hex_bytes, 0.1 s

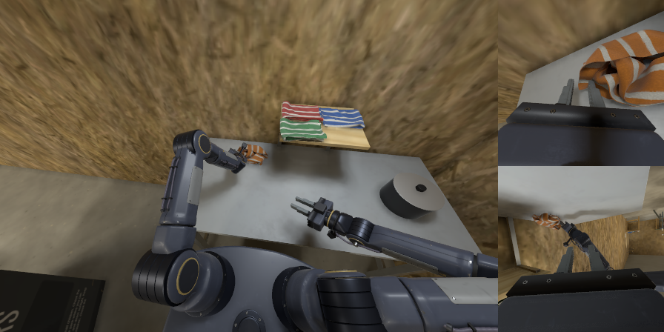R 189 615 291, -72 34 60, -64 0 -77, 28. L -75 751 688, -7 53 84, 83 49 -25, 27. Base. Head 8 52. Camera 790, 0 79 61, 100 0 0

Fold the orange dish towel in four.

800800800800800800BF17FC7FD800800800800C7C800800800800800
